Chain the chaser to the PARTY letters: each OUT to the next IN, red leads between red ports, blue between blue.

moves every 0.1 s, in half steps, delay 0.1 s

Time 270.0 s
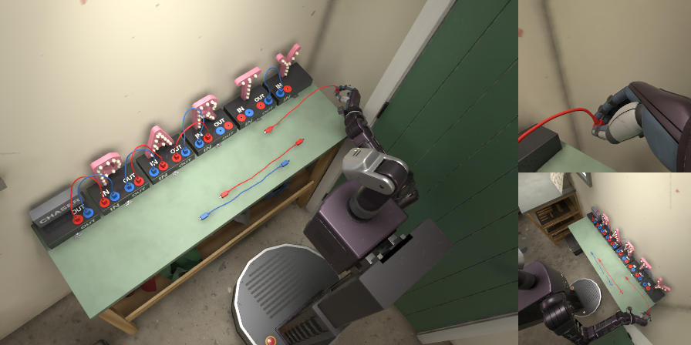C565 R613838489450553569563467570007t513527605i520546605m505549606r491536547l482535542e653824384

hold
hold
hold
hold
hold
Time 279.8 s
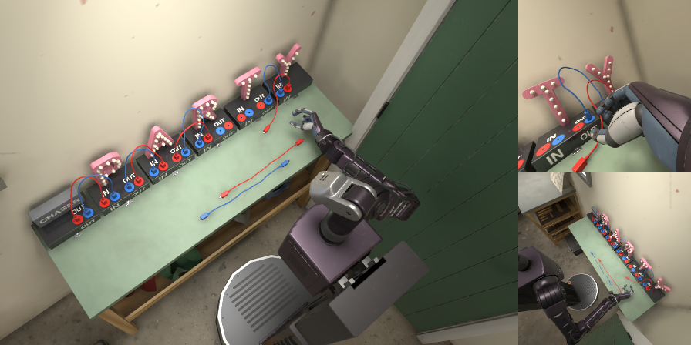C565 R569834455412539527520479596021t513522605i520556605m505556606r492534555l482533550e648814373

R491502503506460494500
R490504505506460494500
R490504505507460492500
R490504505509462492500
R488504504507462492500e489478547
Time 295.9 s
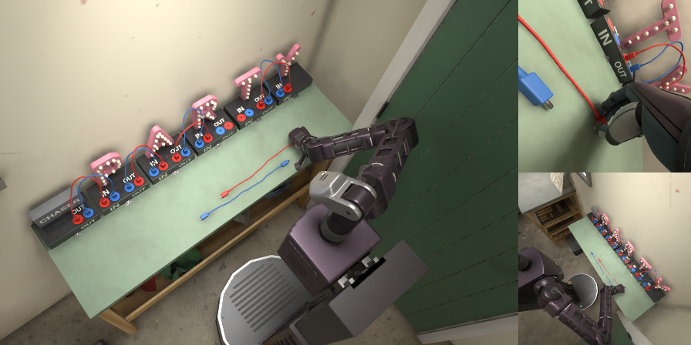C565 R576856443523594526438493578008t514532602i519552604m505553604r492533551l482533546e640782414

Ri499494498m499492497r500500498l500501498
R498490499
R495472503499502502500t500512495m499491496r500501498l500500498
R483454507495508509500t499510497i500495499m500493497
R467444512491514516500t499507498i500497500m500494498l500501499
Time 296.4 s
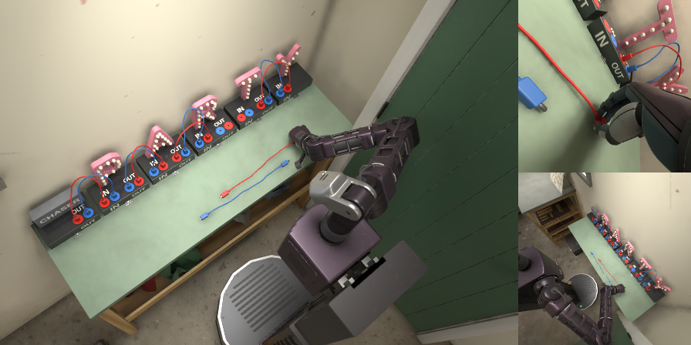C565 R575852444521595525440493579008t514531603i519552604m505552604r492534548l482534543e640780414

R454444519486520523500r500501499
R447454520484522529500t499508497e485488514
R447466520486524531500t499510497i500496499m500493498e480494515
R449472521487526532500
R453478516489526532500m500493497r499501499
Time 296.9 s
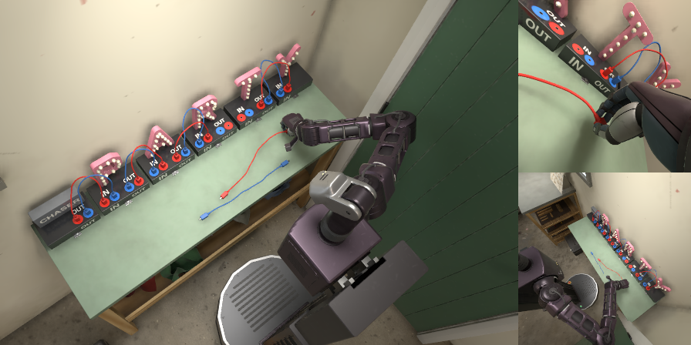C565 R563842448502599511458491590008t513531603i520551605m505552605r492535547l482535543e636778417

R458482512489526532500
R463486509491528533500
R467490506494528532500
R469492505496528532500
R472492503498528531500
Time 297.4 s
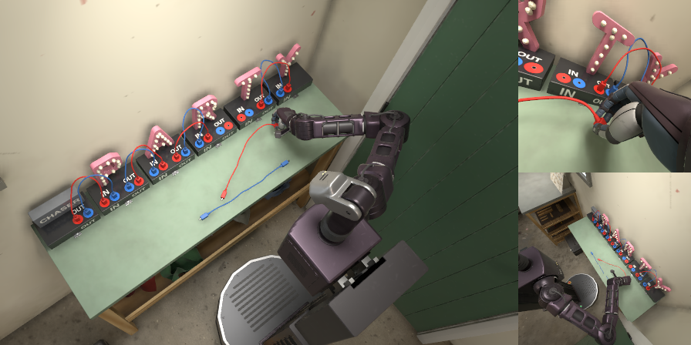C565 R553838451477597507482489598008t513530604i520551605m505551605r491536547l482536543e633782418

R475492500498530531500
R475494498500530532500
R477496499502530532500
R478498497505528531500
R478498497505530529500
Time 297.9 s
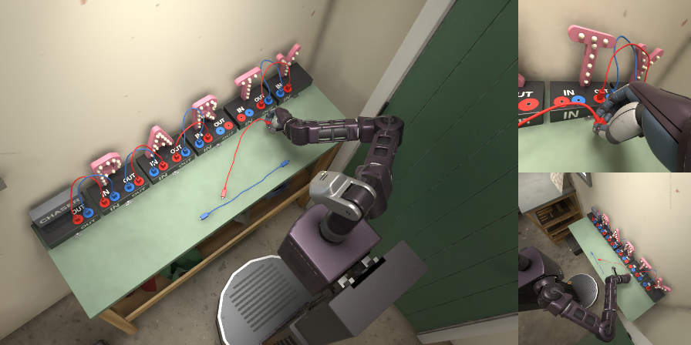C565 R547837451455588515510488599008t513530604i520551605m505551605r491536547l482536543e630788417

R478498495507530530500
R478498495509530530500e477532494
R478500495510530528500
R478500495510528527500
R474500496513526525500e471562474
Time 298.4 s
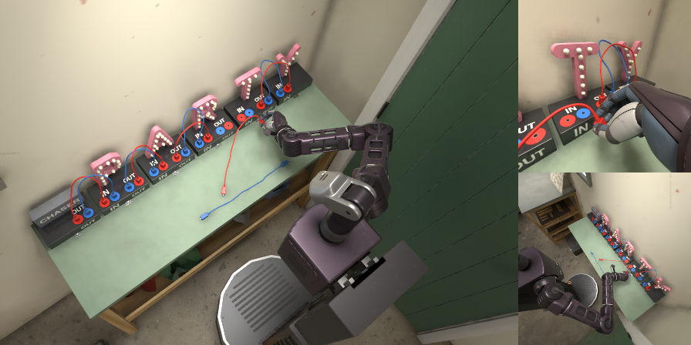C565 R541836451441573534537487592008t513530604i520551605m505551605r491536547l482536543e624796415

R473500498515526526500e470600438
R475504500515528526500t499511496m500493497e463618414
R478506503517530525500t499513495m500492496e452608410
R474506508520532523500t500515495i499496499m500491496e437586422
R468506515520530523500t500516493i499495498m500490495e426568431
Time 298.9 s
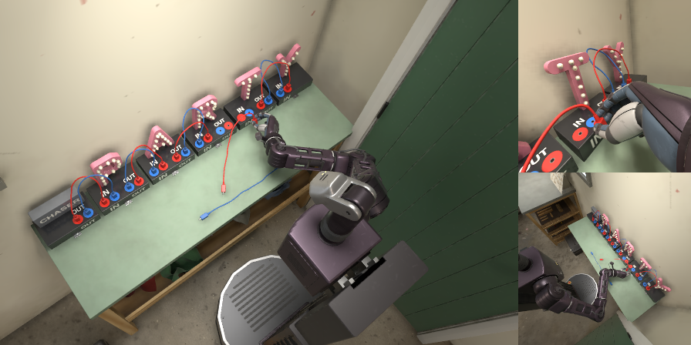C565 R535836453438555557560486579008t513531604i520551605m505552605r491536547l482536543e614820398

R461508523522530524500t500515494e414556436
R459510529523528520500e407542444
R460512533520524515500e411526458
R465510531513516511500e428512476
R479506518e459502489
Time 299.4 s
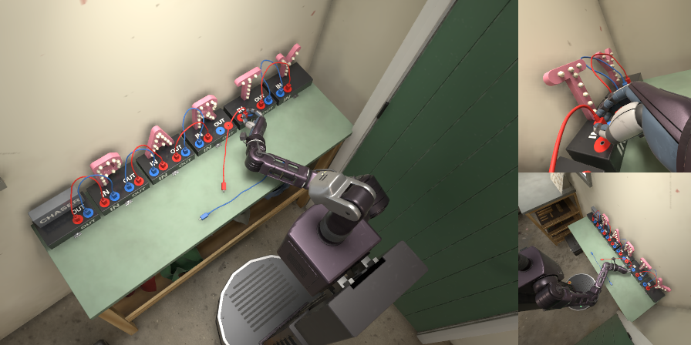C565 R526838461445535576577486562008t513531604i520550604m506552605r491536547l482536543e593829387

Ri499496499
R500498500502500501500t500510497i499499500m498492497
R499498497
hold
Rt500510496i500497499m500492496
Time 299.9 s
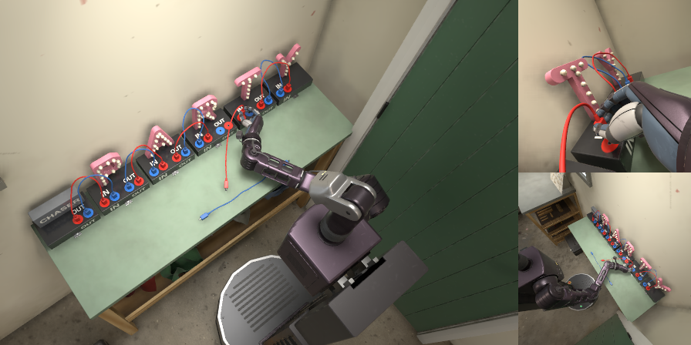C565 R526839462446534577578486561008t513531604i519551605m505552605r491536547l482536543e592828386

hold
R497500495503500499500
R495506490506500496500e495506490
R495510490e491508482
R496510494e491508482
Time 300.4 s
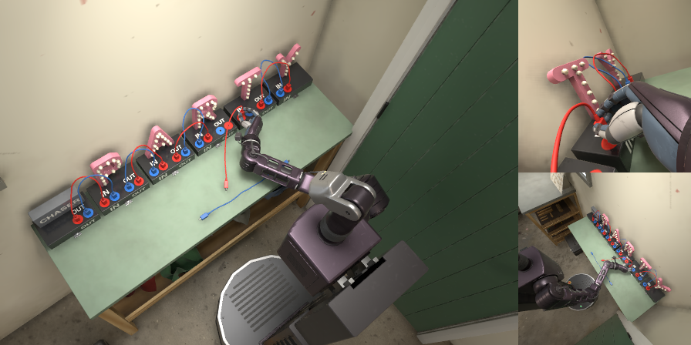C565 R525840461446533578578483561008t513530604i520551605m505551605r491536547l482536543e591829384

R499510497e494504487
R499512497
R501516498501496498500
R498520499500490500500t500511496
R498526499500484500500t500513495i499496499m499490496
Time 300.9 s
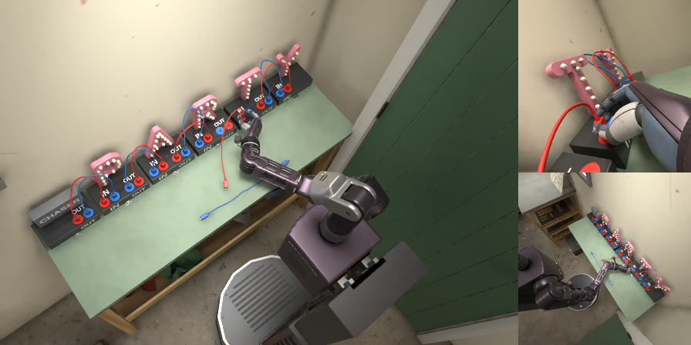C565 R525842461444532577576482563008t514531603i520551605m505552605r491536547l482536543e591830383

R498532499498482499500t499514494i499495498m499489495
R498532499498484499500i498493498
Rt499512495i498490497m500490496
hold
hold
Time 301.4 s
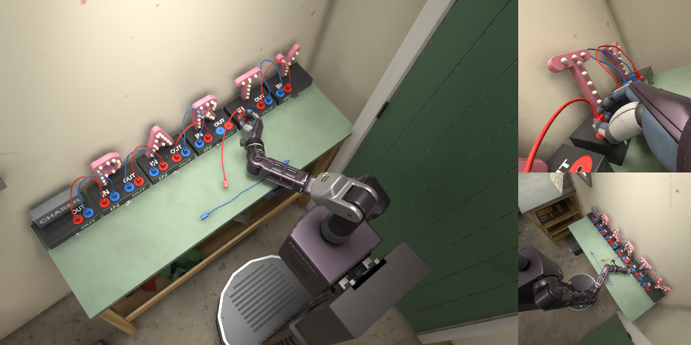C565 R525844461437531572570482569007t516534602i522553605m506554605r491536547l482536543e595830384

hold
hold
R496508499498500499500t499508497i497493498m499493498
R499500497500500500500t500502499i499498499m500498499
R498498499t500499500i500501500m500501500
R499498496t500497500i501503500m500503500
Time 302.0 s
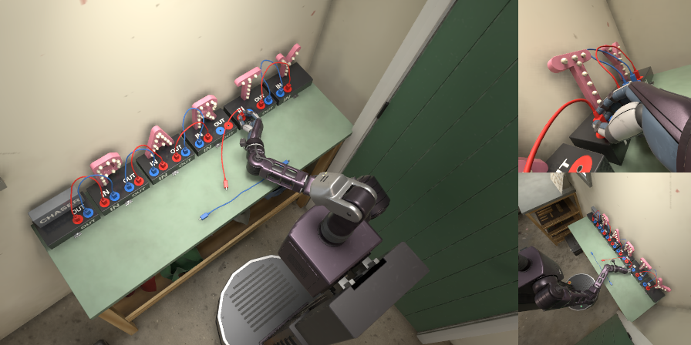C565 R525844460437531572570481569009t516533603i522554605m506554605r491536547l482536543e595830384

R512490477498494499500
R524484458497486497500i500502500
R531480445494476494500e585498492
R525480443490466491500t499496501i499500500m500499500r500500501l500500502e592488503
R514482446489460488500t498494502i498499500r500498505l501498504e588478514
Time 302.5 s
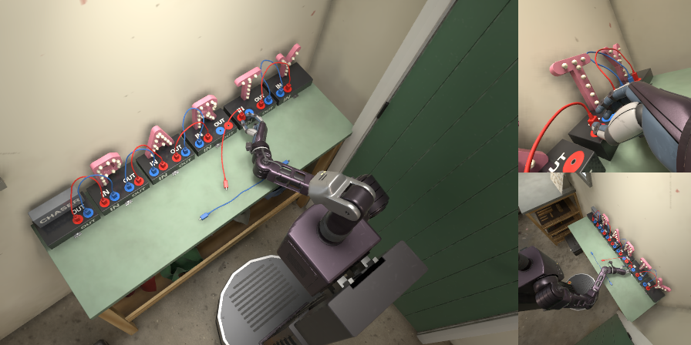C565 R529841453431535563561482577014t516530603i522557605m506557605r491536547l482536543e609830382

R505486453491458489500t497494501m499499500r500499504l501497504e577470523
R500490460492460487500r501498504l501498504
R499492464492460487500t498497500r501498503l500500502
R497492465494458485500r500499503l500500502
R495492469494458485500
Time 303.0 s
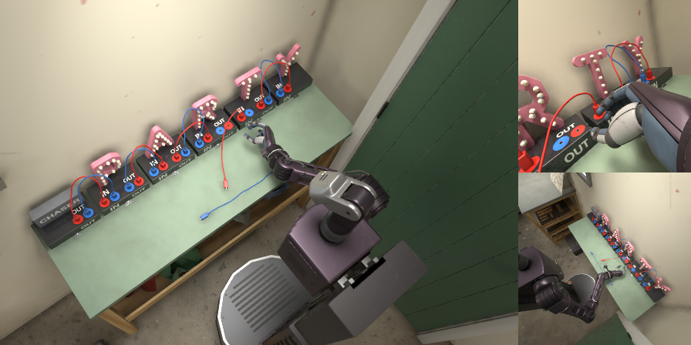C565 R530839441419547534530484594020t513523604i520556605m505556605r492533553l482533548e625822389

R493492470494460485500l500500501
R493492470496460486500r500501501l500500501
R490494472499458485500e527444551
R490494472499458485500e520442553
R490494473499460483500e513442551
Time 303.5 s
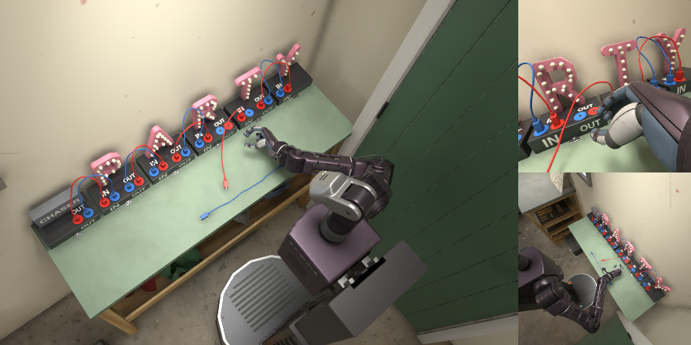C565 R529838433419558504494485599021t513522604i520556605m505556605r492534555l482533550e632809400

R488496473499460483500e506446546
R485496474501458484500e500446546
R485498474502458486500e494448544
R485498476504458487500
R483498475505458485500
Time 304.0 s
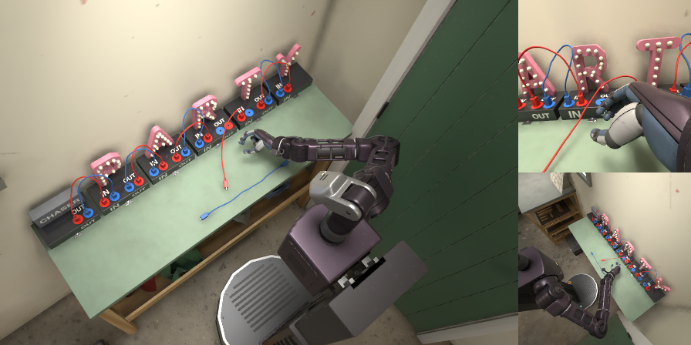C565 R526837426430568478460487591021t513522604i520556605m505556605r492534555l482533550e632797411

R483498475507460485500
R483498475507460485500
R481500475508458488500
R480500477508458488500
R478502476510458489500
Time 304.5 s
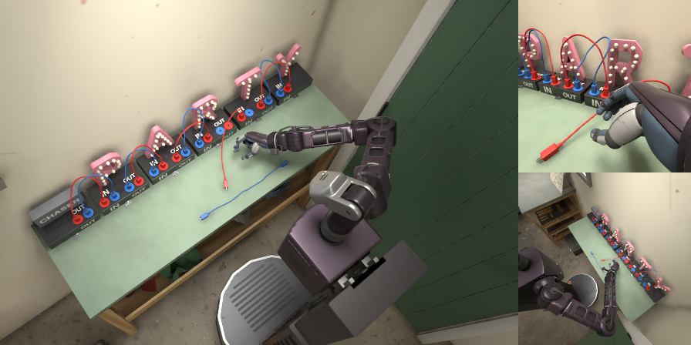C565 R523838420449577461430488570021t513522604i520556605m505556605r492534555l482533550e624785421

R478502478510460489500
R478502478512460489500
R478502478512460489500
R478504478514458490500
R479506480513458492500
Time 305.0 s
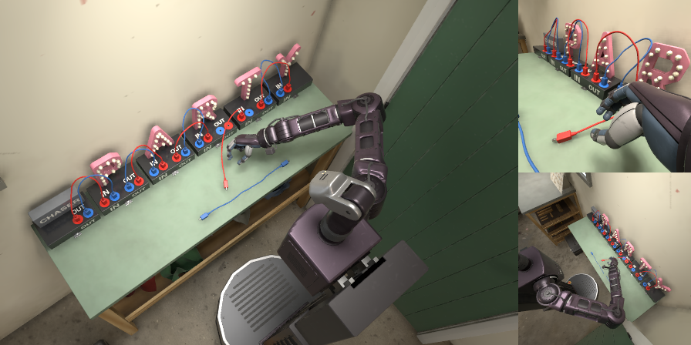C565 R518838414470584455410490542021t513522604i520556605m505556605r492534555l482533550e606767430

R479506480515460492500
R481506481515460492500e399434492
R484508478515460494500e428466489
R486512479516458495500e441486489
R485518480516460497500e451502490
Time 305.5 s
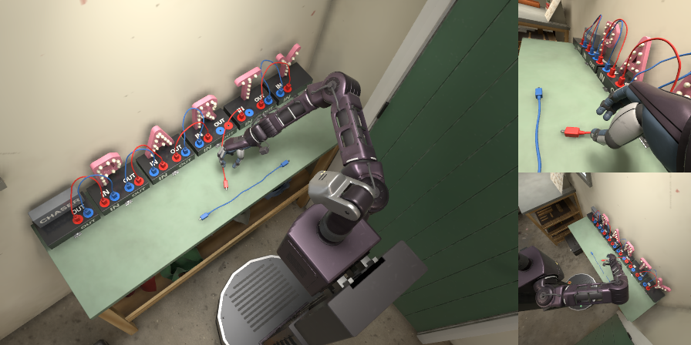C565 R514840410489590459401492507021t513522604i520556605m505556605r492534555l482533550e583753429

R486518485515462499500e461506491
R491514489509474499500e475506494
hold
hold
hold
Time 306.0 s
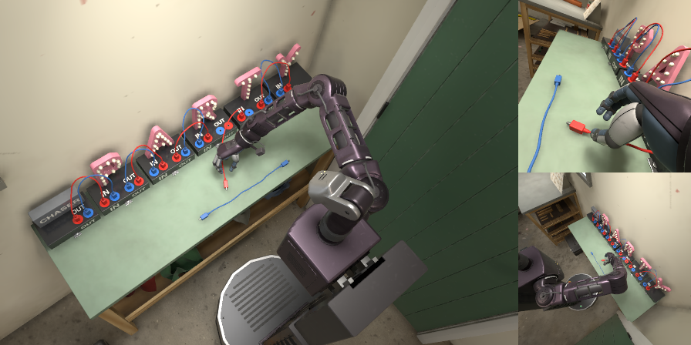C565 R512844408499594465401494485021t513522604i520556605m505556605r492534555l482533550e577754427

R500518481514502502500
R500536468526502504500
R502544467526502504500
R502542475520500504500
R501536485
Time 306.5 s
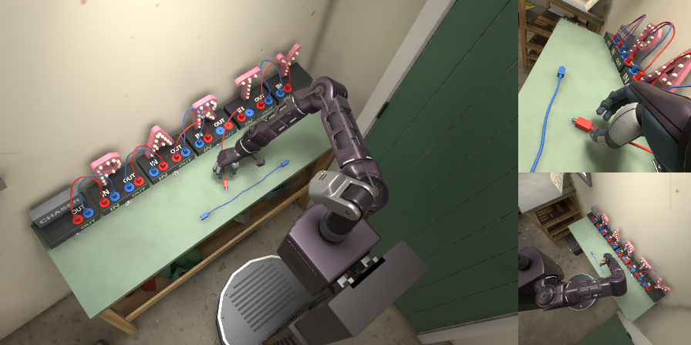C565 R512850404497597478401493485021t513522604i520556605m505556605r492534555l482533550e580761428

R499528491506500502500
R499516497
R499506497
hold
hold
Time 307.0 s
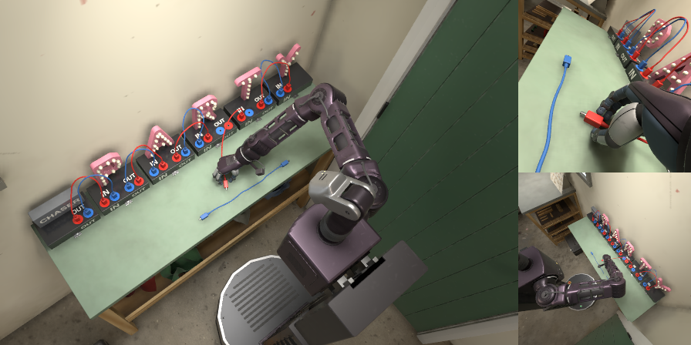C565 R512855403495598482401493485021t513522604i520556605m505556605r492534555l482533550e580766428

Rt500504500i500495500m500495500
hold
Rt500504500i500495500m500495500
Rt500503500i500494500m500494500
Rt500503500m500495500
Rt500499500i499500499m500494499
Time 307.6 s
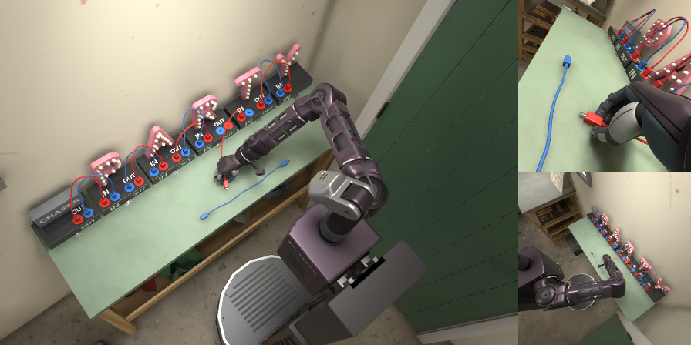C565 R512855403495598481401493485011t513526604i521550606m505549606r492534555l482533550e580766428

Ri499501499m500494499
Rt501506499i499495499m500498499
Rt501514496i499491498m500497498r500500498l500500498
Ri499493499l501500498
Rt501514496i498493498m499495498r500500497
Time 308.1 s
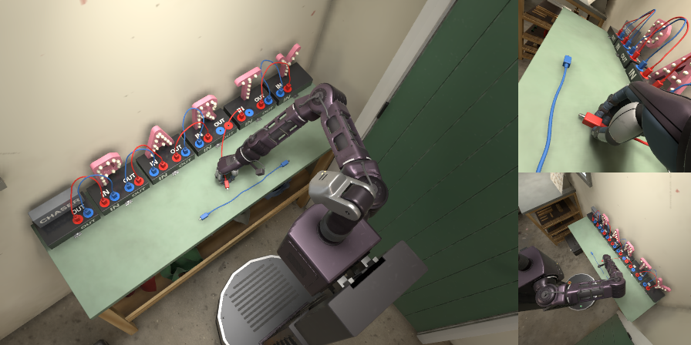C565 R512855403495598481401493485008t513526604i520548606m505546605r492534554l482533549e580766428

Ri498492497m499494497l501501498
Rt502514496i498491497m499493497r500500498
Rt502515495m500493496r500500498l500500498
Ri499491497r500500498l500500498
Rt502516495i499490497r500500498
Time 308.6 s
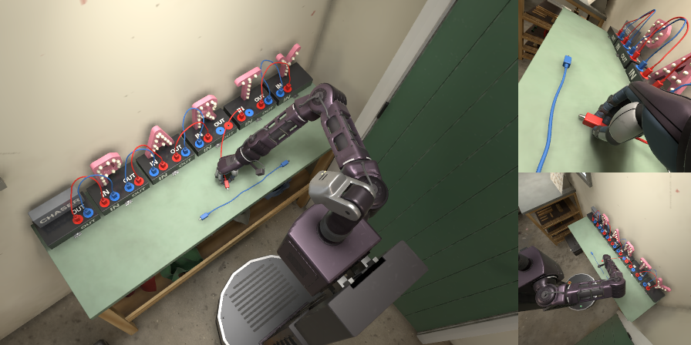C565 R512855403495598481401493485008t512527604i520548606m505546605r492534551l482534546e580766428

R500490500502498501500i498490496m499493496r500500498l500500498
R504472501506494502500t502517494m499492496r500501498
R508458509512488502500t502518494l500501498
R514452515520480504500i498490496
R518458521525474508500r499501499
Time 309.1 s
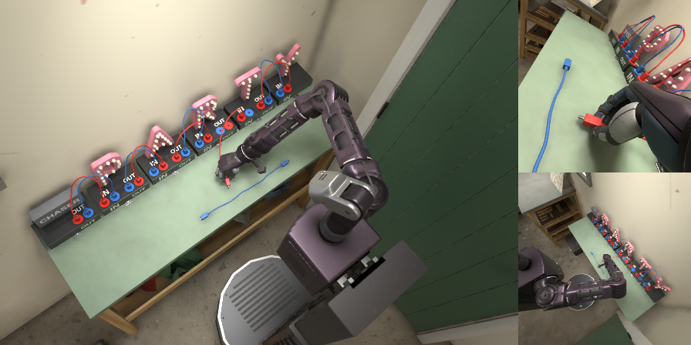C565 R513850404495599486402492479007t512527604i520547606m505545605r492535548l482534543e581758429

R520468523528470509500t503519493m500492496
R521476526528470511500
R519482525527470513500m499491496r500501499
R521486526527472515500t503520493
R521488526526472517500
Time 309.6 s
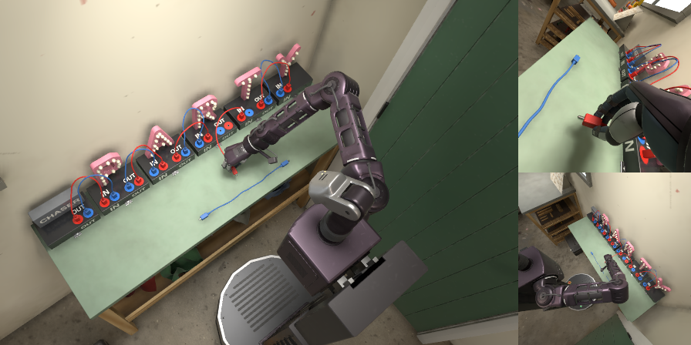C565 R518843412486599507412491454007t512527604i521547606m505546605r491536547l482535543e588753430

R522488528528472518500i497489496
R522488530527474519500
R521488532528478524500
R518490533527482526500
R515490537529486528500
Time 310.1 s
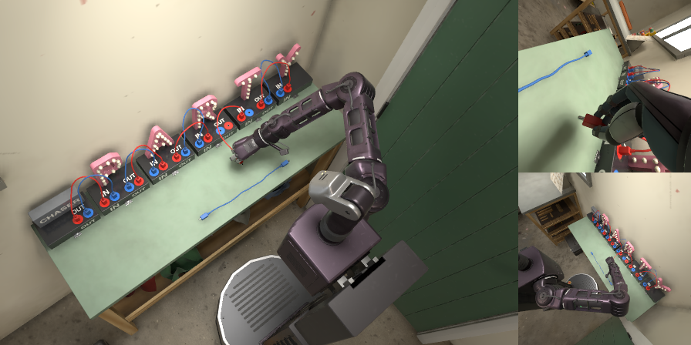C565 R522840420466591524425490434007t512527604i521547606m505545605r491536547l482535543e603758430

R513490538528492530500
R510492539528498530500
R506492538528506530500
R500494538528512530500
R498494539528518530500
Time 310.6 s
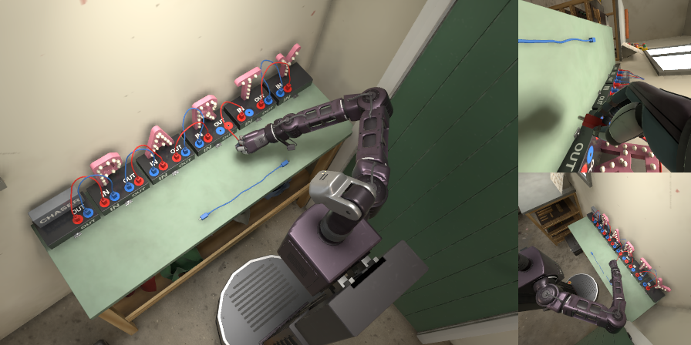C565 R524837430445572543430488430007t512527604i521547606m505545605r491536547l482535543e620774425

R493496542529520528500
R484498547529520528500
R474502553527516526500
R465508560525514525500
R462510559523510520500
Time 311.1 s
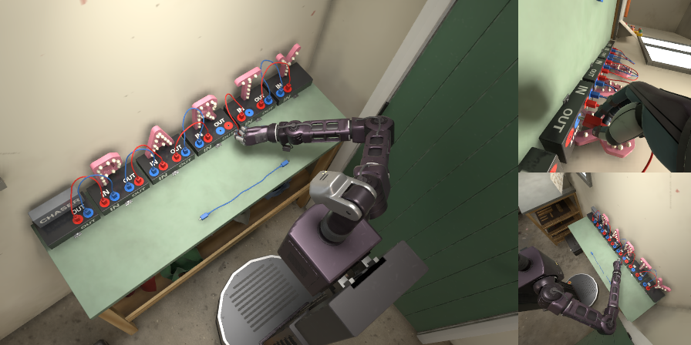C565 R521837443439546565423487437007t512527604i521547606m505545605r491536547l482535543e624797415

R464512551516506516500
R472508533510502509500
R483504513
hold
hold
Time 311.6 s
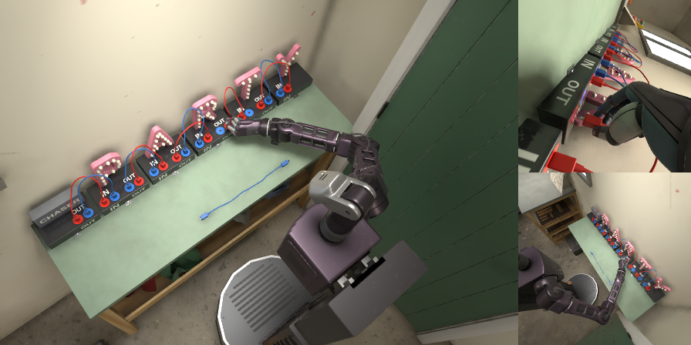C565 R514839452438534571422486439007t512527604i521547606m505545605r491536547l482535543e617807410

hold
R497502497501500504500
R495506496500500506500
R495510496500500506500
R497508497
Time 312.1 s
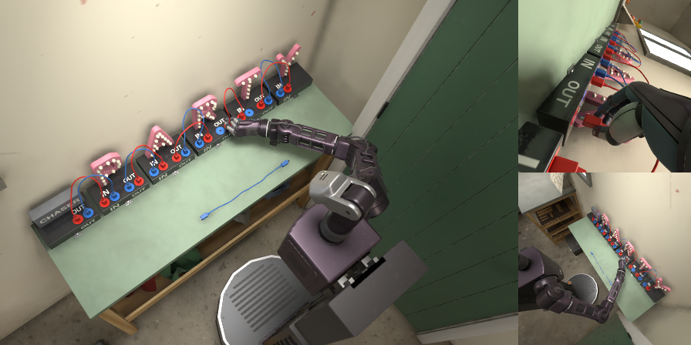C565 R514839452437532571423483439007t512527604i521547606m505545605r491536547l482535543e616810408

R499512497
R500512500500502500500
R500518500500508500500
R499522497500514500500
R498526499500518500500
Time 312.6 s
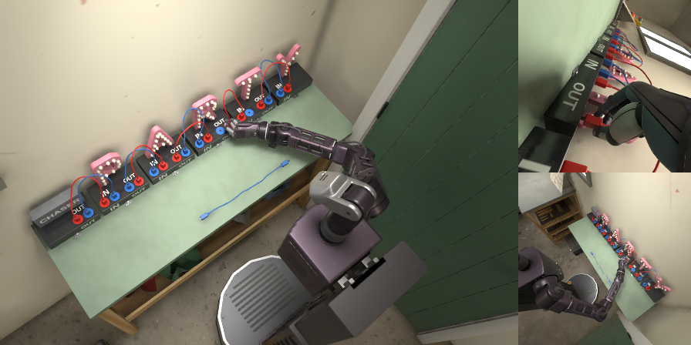C565 R514842452440531574420483442007t511527604i521547606m504546606r491536547l482535543e615814405

R500530500499518497500
R502524501499512497500
hold
R502520501
hold
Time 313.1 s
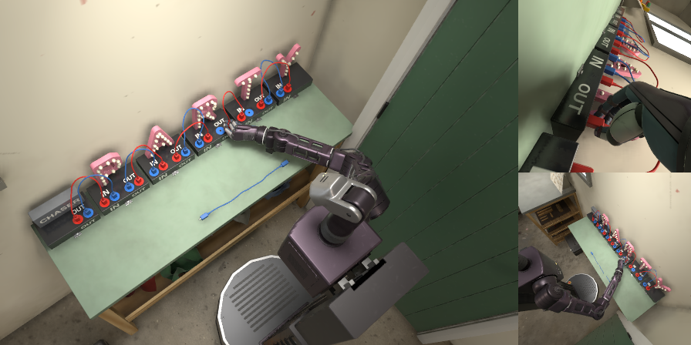C565 R514844452445530578416482448007t509528604i521547606m504547606r491536547l482535543e614817402

hold
R500508500499500497500t503510497i499494498m500494497
R499498497500500500500t501500500i500499500m500499500
Rt500498500i500502500m500502500
R502496494500502500500t500496500i500504500m500504500
R514490477499504497500t501493500i500510499m500510499r500500501l500500501
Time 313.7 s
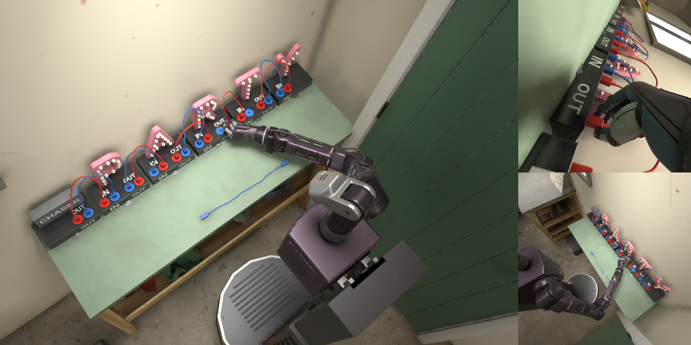C565 R514843452446530578416482449012t509525604i521550606m504549606r491536547l482535543e615817402

R528482459497508497500t502495500i499509499m501510499r500497503l500499504
R543478445492518493500t503499500i499505499m501506499r500498505
R548476444484528491500i499500500m501501500r500499503l500499502
R546480450480534489500r500500502l501499503e541462518
R538486460478536489500t501501500r500501503e523474514
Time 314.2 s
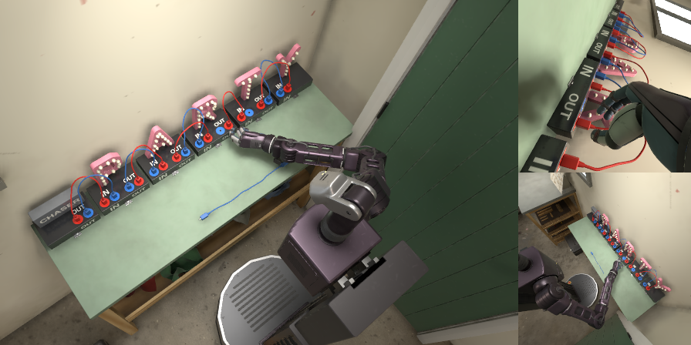C565 R524839441461540583408483465023t512522604i520557605m505557605r492534551l482533547e626810403

R533490471478536489500m500499500l501499502e511488506
R531490476476536490500r500500503l500500502
R530492478477536494500
R528492478476536496500
R528494478476536496500
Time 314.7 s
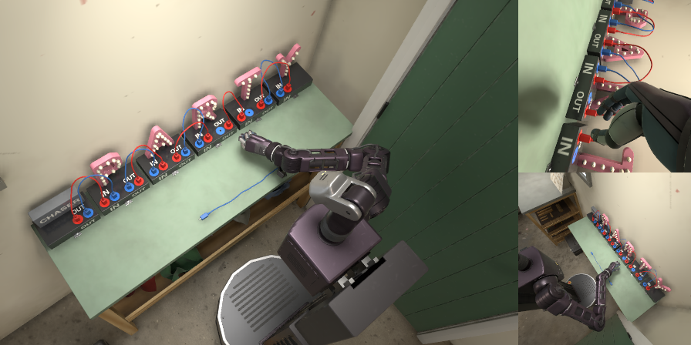C565 R533837435489558580401485497021t512522604i520556606m505556605r492534555l482533550e627810403

R530496478476536496500
R531498476477538499500
R531498476479538501500
R532500475478536503500
R527500475477532505500e488548446
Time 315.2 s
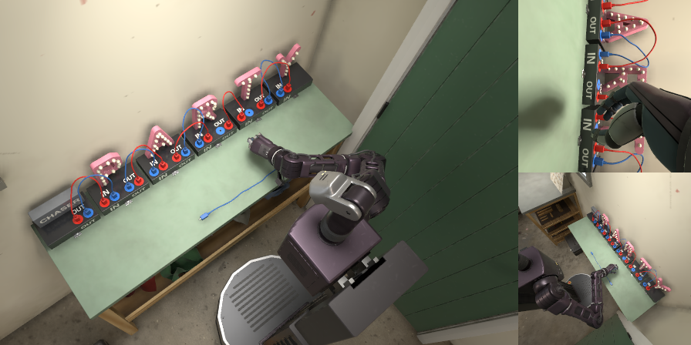C565 R541837429512573567405488530021t512522604i520556606m505556605r492534555l482533550e625814399

R525498476479530506500e464600360
R529502476481532506500e428624289
R540508475481536506500e402600274
R542510476481538506500e389554306
R541512478480538508500e394522343
